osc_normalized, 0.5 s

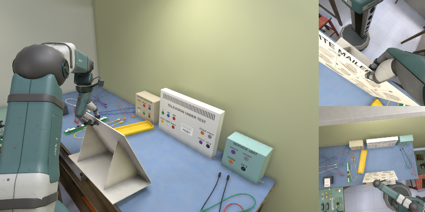R 336 452 280, 54 -5 -84, -83 -15 -53, 0, tips 15 38 124, 20 50 125, 5 52 124. Base. Camera 119 -296 720, 53 73 -43, 83 -56 5

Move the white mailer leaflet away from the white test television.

[-0.136, -0.035, -0.184, 0.000, 0.000, 0.000, 1.00, 0.000, 0.000, 0.000, 0.000, 0.000, 0.000, -0.001, 0.004, 0.006, 0.000, 0.000, 0.000]
